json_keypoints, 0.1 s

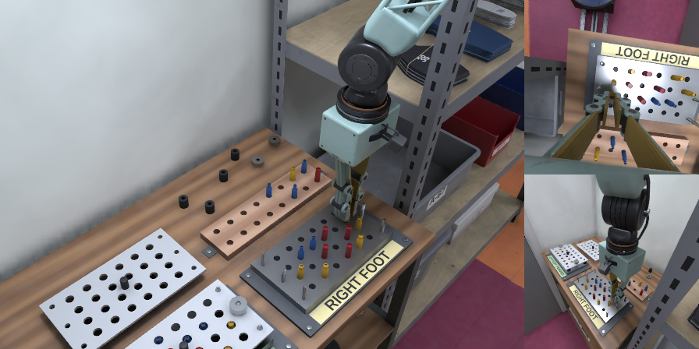R 690 391 911, 0 0 -100, -20 98 0, 10. Base. Camera 153 950 1688, 61 -41 -68, -54 -84 1
{"arm": {"points": [690.3, 390.8, 1031.1, 693.5, 376.1, 911.1, 687.4, 405.6, 911.1]}, "base": [0.0, 0.0, 0.000]}

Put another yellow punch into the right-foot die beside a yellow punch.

{"arm": {"points": [690.0, 390.8, 1030.1, 695.0, 368.7, 910.2, 685.9, 412.9, 910.1]}, "base": [-0.1, 0.0, 0.000]}
